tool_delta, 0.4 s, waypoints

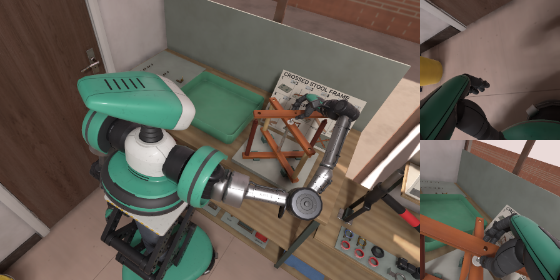R 389 661 747, -33 91 24, -2 -26 96, 24, tips 14 26 124, 25 64 126, 7 65 125, -10 43 56, -22 42 50. L -470 1508 666, 43 88 -19, 89 -45 -6, 96, tips 15 12 123, 21 -106 124, 4 -106 125, -13 -107 122, -28 -104 102. Base. Camera 1829, 4 75 66, 100 -6 0

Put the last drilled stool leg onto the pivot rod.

R499496507500500500485t506536485i496479492m498482492r500500500l500500500 L500500500 B500500500
